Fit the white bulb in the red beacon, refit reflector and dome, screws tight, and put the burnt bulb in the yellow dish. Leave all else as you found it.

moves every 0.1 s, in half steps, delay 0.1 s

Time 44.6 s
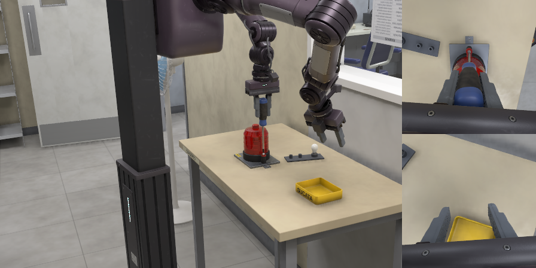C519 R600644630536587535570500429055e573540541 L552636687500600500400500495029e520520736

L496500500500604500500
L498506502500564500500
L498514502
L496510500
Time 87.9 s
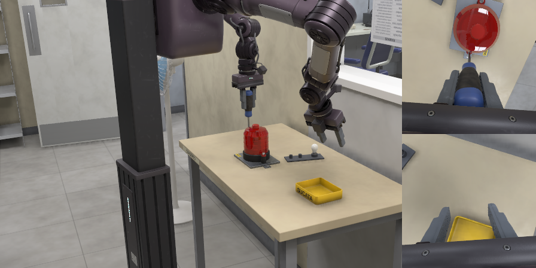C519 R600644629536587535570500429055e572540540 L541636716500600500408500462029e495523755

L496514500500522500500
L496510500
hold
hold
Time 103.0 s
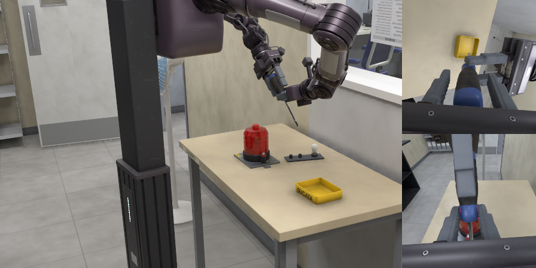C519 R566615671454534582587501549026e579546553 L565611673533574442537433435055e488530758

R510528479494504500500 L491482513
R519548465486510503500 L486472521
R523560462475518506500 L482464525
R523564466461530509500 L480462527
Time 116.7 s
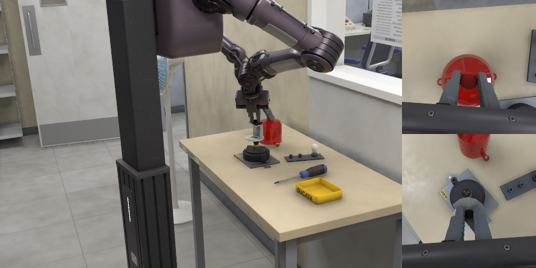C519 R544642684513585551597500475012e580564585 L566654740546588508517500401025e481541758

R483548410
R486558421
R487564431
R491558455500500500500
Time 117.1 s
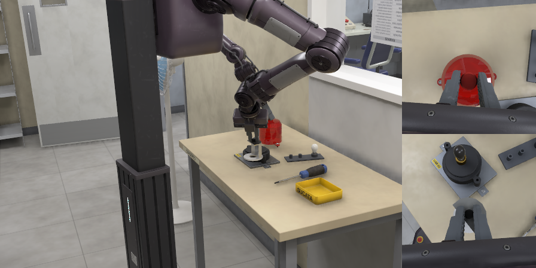C519 R541655666512585551597501475012e580563575 L566654740546588508517500402025e481541758

R496548478
R497536490
R498526496
R498520498
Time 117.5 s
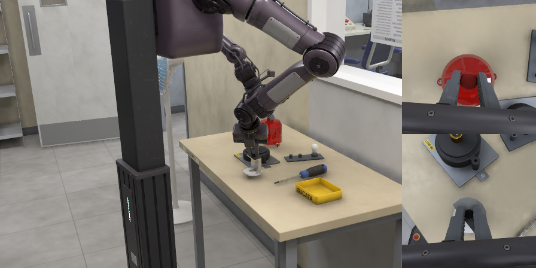C519 R540664663512585551597501475012e578566576 L566654740546588508517500402025e481541758

R498516498500500500532
R498510498
R498502500
hold
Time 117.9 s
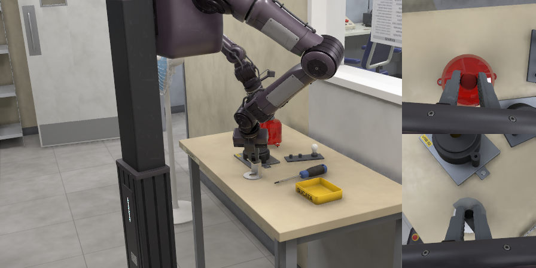C519 R540666663512585551597501475012e577567577 L566654740546588508517500401025e481541758

hold
hold
hold
hold
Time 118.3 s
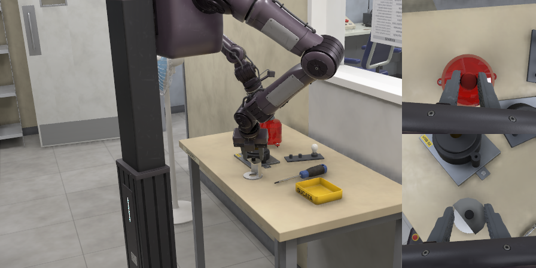C519 R540666664512585551597501475044e577567577 L566654740546588508517500402025e481541758

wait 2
R497488492
R495474484500500500508
R495462484
R497454492
R500450526
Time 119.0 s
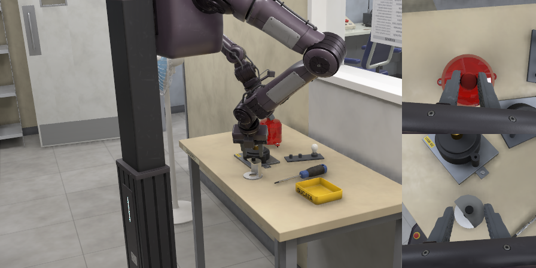C519 R540660661512585550597501475044e579563573 L566654740546588508517500402025e481541758

R505454565
R509462591
R513468599
R511478595498500500500
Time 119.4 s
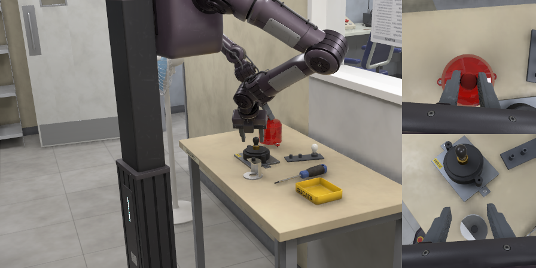C519 R542651676512585551597501475052e579565583 L566654740546588508517500402025e482541758

R510490585
R508502559 L498496496500500500500
R504508532
R501506510
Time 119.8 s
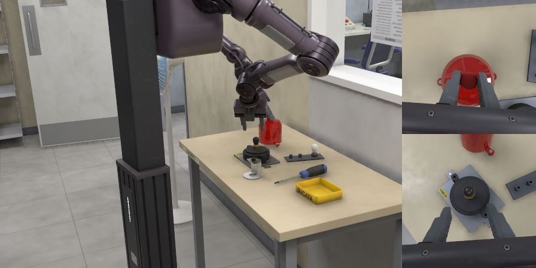C519 R544649692513586550597500475052e577569593 L566654740546589508517500402025e481541758

hold
hold
R500498498
R500500500
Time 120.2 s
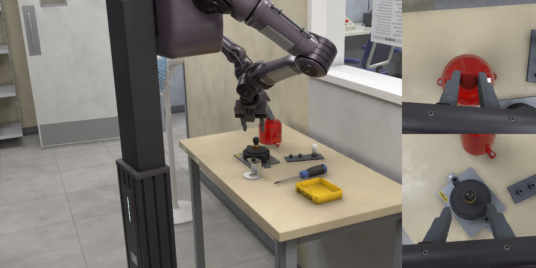C519 R544650694512586550597500475052e577569594 L566654740546589508517500402025e482541758

R502508504
R503518510
R507532519502500498500
R508542525
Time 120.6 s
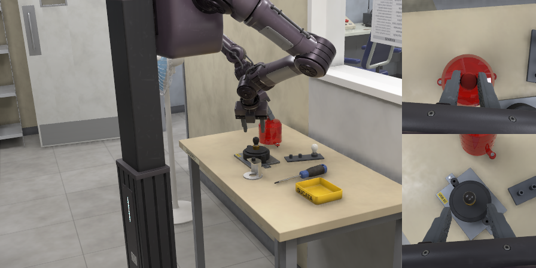C519 R545653696513586550597500475052e576570597 L566654740546589508517500402025e481541758

R508544523
R504536520
R503528514
R503522510
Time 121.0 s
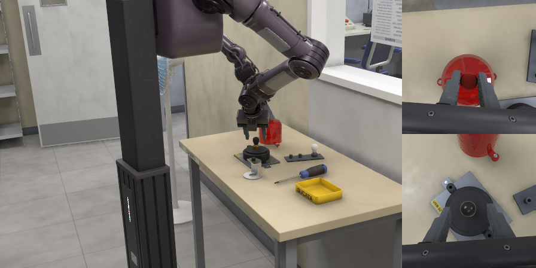C519 R546662701513585550597500475052e573572602 L566654740546589508517500402025e481541758

R502512504
hold
hold
R498498498500500500469
hold
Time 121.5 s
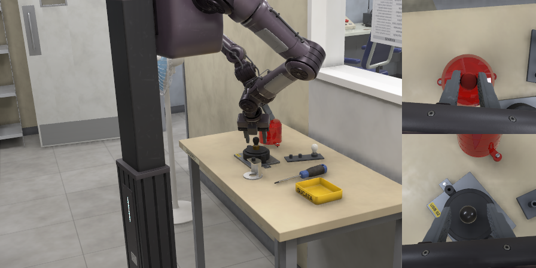C519 R547665703513585551597500475052e572573604 L566654740546589508517500402025e482541758

hold
hold
hold
hold
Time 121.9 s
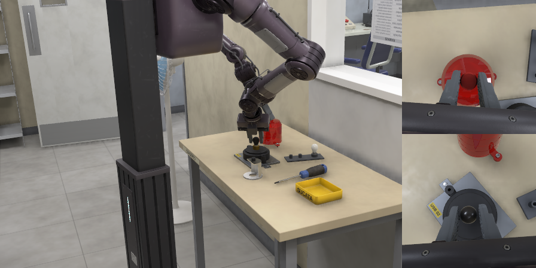C519 R547665703513585550597500475024e571573604 L566654740546589508517500402025e482541758

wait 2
R500488496
R500474496
R505462492
R513456483
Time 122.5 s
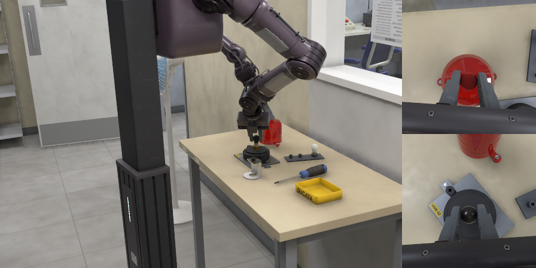C519 R547662703513585550597500475024e572572603 L566654740546589508517500402025e482541758

R535468459
R557486436
R568506425
R568524421
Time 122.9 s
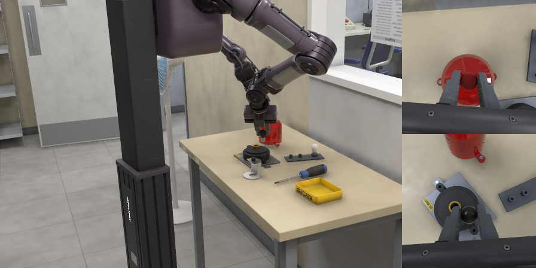C519 R555656695513585550597500475024e578567594 L566654740546589508517500402025e482541758

R566538425
R557548432 L498498500
R540552453
R524550472
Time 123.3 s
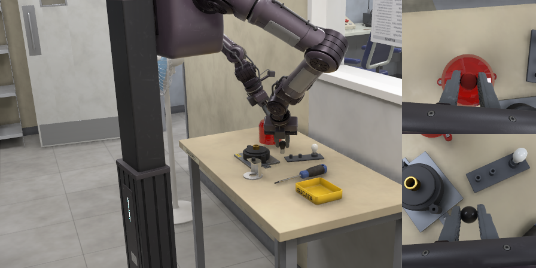C519 R570665677513585550597500475024e580564580 L566654740546589508517500402025e481541758

R509540487
R500530496
R498522500
R500516498500500500528
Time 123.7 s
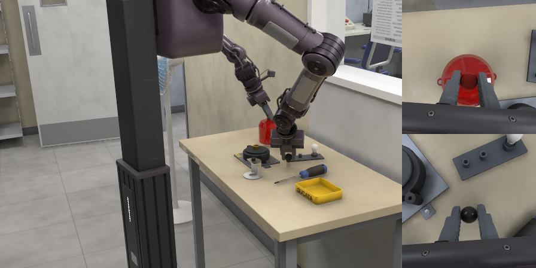C519 R572673675513585551597500476024e579566581 L566654740546589508517500402025e481541758

R498510498
hold
hold
hold
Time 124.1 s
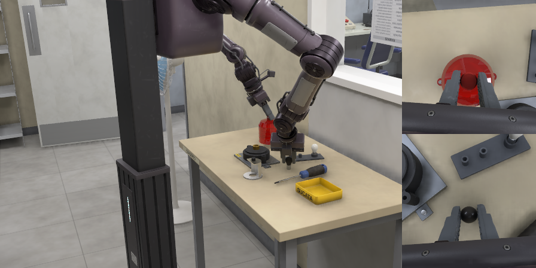C519 R573676675513585551597500476026e578567582 L566654740546589508517500402025e481541758

hold
hold
hold
hold
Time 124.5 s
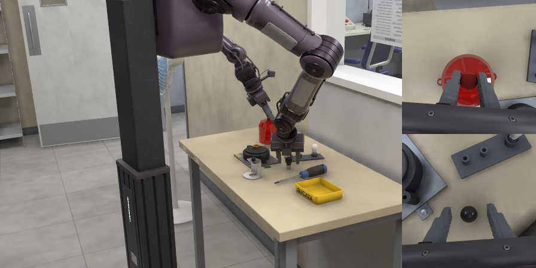C519 R572676675513585550597500476052e578567582 L566654740546589508517500402025e481541758

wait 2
R499490492
R497478486
R493468481
R496458480500502500500
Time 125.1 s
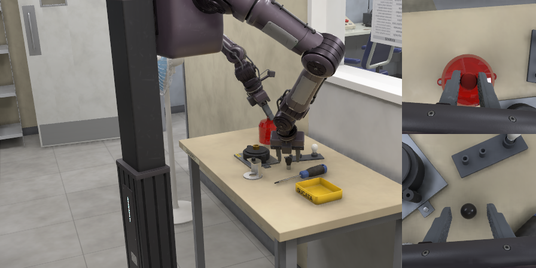C519 R572673673513585550597500476052e578566580 L566654740546589508517500402025e481541758

R507448490500508500500
R519442509500514500500
R536442531500520500500
R555446548502526498500
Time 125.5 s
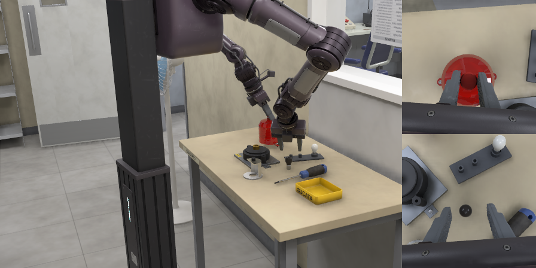C519 R576660675518585549594500466052e581561576 L566654740546589508517500402025e481541758

R564462559502530498500
R565478563502532498500
R558500558504528498500
R545520545504520498500
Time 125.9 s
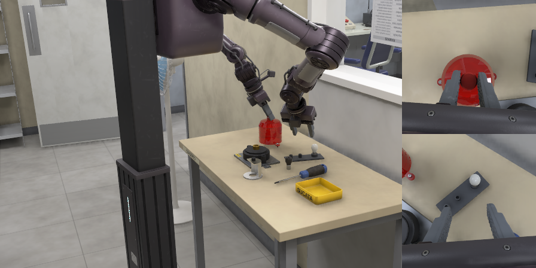C519 R589654687528584546585500447052e582562583 L566654740546589508517500402025e482541758

R526526526502512498500
R511520511502506498500
R502510500
R500502498
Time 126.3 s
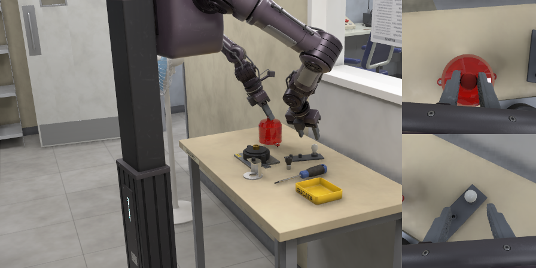C519 R595660693533583544580500441052e579566592 L566654740546589508517500402025e481541758

hold
hold
R504508502
R510518507500502500500
R515530513
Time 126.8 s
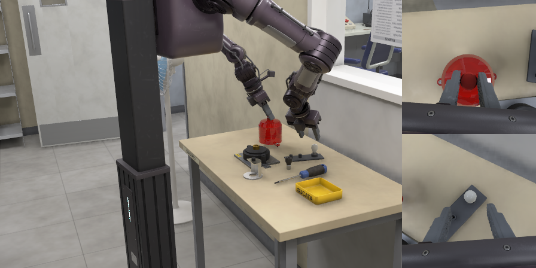C519 R595661693533583545580500441052e579566593 L566654740546589508517500402025e481541758

R519540519
R516540521
R513536517
R511528513
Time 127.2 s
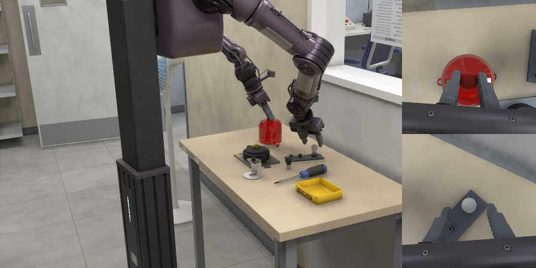C519 R599670698533583544580500440052e574570602 L566654740546589508517500402025e481541758

R507520509
R504510502
hold
hold
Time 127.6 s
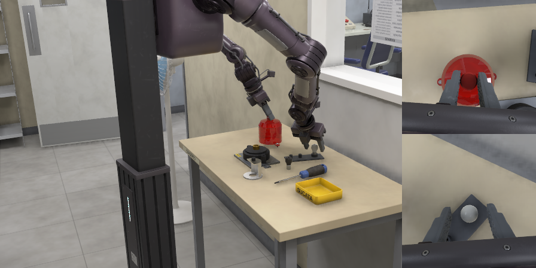C519 R601674700533583544580500440052e572572606 L566654740546589508517500402025e481541758

R498498498502500498469
hold
R500498498500500500500
hold
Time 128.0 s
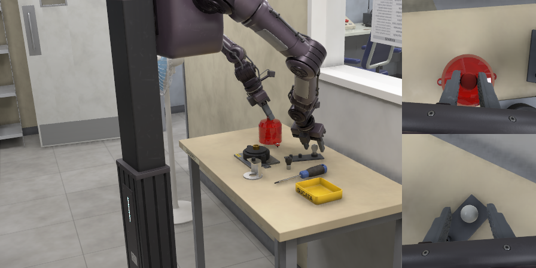C519 R601674700534583545580500440052e572572606 L566654740546589508517500402025e481541758

hold
R498498496
hold
hold
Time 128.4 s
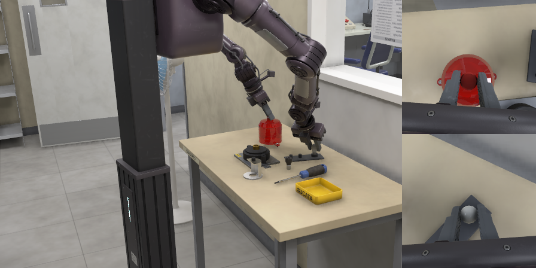C519 R601674700534583545580500440024e572572606 L566654740546589508517500402025e481541758

hold
R498486498
R498474498
R496462498500498500500
R484454499500496500500
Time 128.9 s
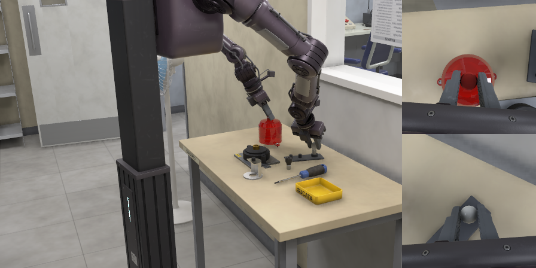C519 R601671700533583545580500440024e575570603 L566654740546589508517500402025e481541758

R458448501500490500500
R430446501498484502500
R412452501498482500500
R400464502500480500500
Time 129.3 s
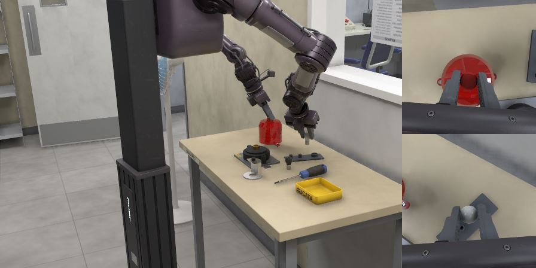C519 R590659701529583547585500447024e578566598 L566654740546589508517500402025e481541758

R394474502500480500500
R393478504500480500500
R391488504500478502500
R394498502500478502500
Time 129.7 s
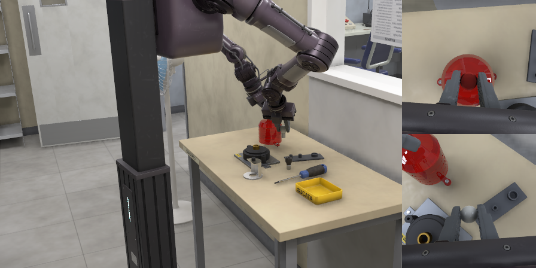C519 R566654702522584551592500462024e578567598 L566654740546589508517500402025e481541758

R406510501502482500500
R424522500502484500500
R456528499500490500500
R482526499500496500500
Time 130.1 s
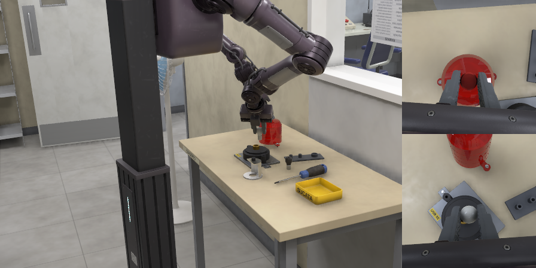C519 R547657703514583553597500474024e575570602 L566654740546589508517500402025e481541758

R496514498
hold
R500498498
hold
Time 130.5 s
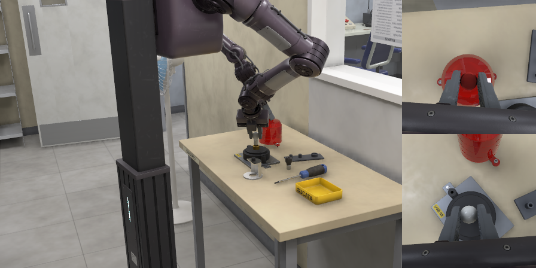C519 R546660703514583553597500475024e574571603 L566654740546589508517500402025e482541758

hold
R500502498502500500500
R500508500
R500510498502500498500
R500508498
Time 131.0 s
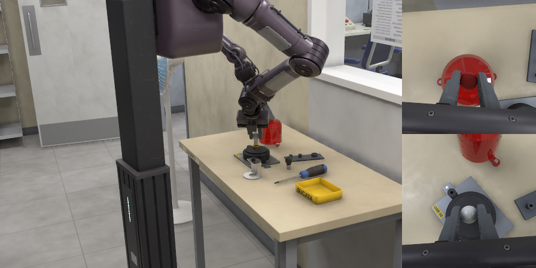C519 R547661703514583554597500475024e574571603 L566654740546589508517500402025e482541758

R500510498
R498510498
R498510496
R500508496
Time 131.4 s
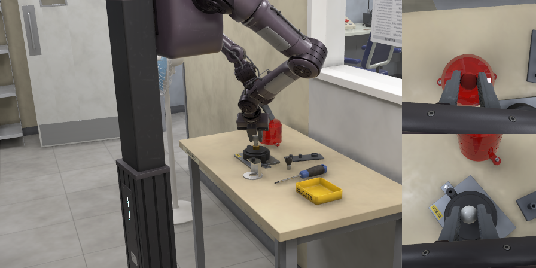C519 R547664703514583554597500475024e573572604 L566654740546589508517500402025e482541758

R500508498
R498506498
R498498498
hold
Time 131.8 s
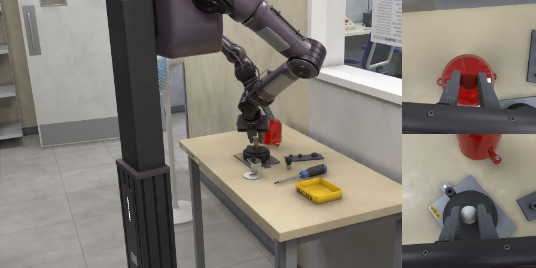C519 R547665703515582555597500475024e572572604 L566654740546589508517500402025e482541758

R500498498
hold
hold
hold
R498498498500500500528
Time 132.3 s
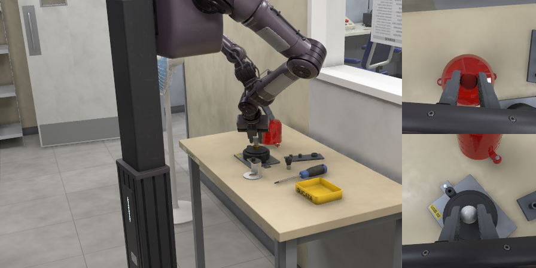C519 R547665703514583554597500475024e573572604 L566654740546589508517500402025e482541758

hold
hold
hold
hold
hold
